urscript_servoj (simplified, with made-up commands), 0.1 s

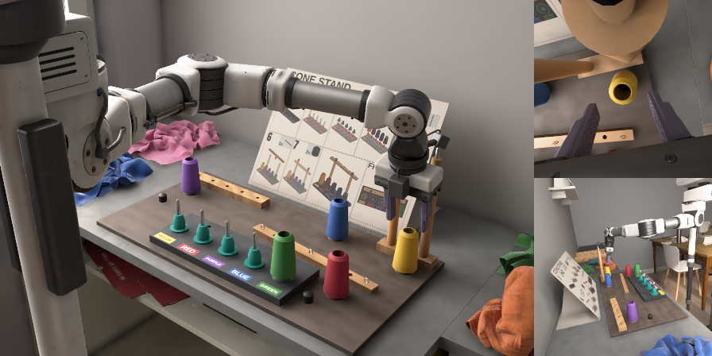R joints -20 88 94 91 103 82 109, 787 -235 129, 21 0 -98, -1 -100 0, 58. Torso joints 686. Base. Camera -161 -653 687, 71 56 -43, 63 -78 1
servoj([-0.3569, 1.5391, 1.6372, 1.5911, 1.8052, 1.4359, 1.8980])
rq_move(122)
set_torso([0.686])
set_base([0.000, 0.000, 0.0000])

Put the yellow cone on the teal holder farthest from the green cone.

servoj([-0.3567, 1.5290, 1.6474, 1.5850, 1.8148, 1.4248, 1.9005])
set_base([0.000, 0.000, 0.0001])
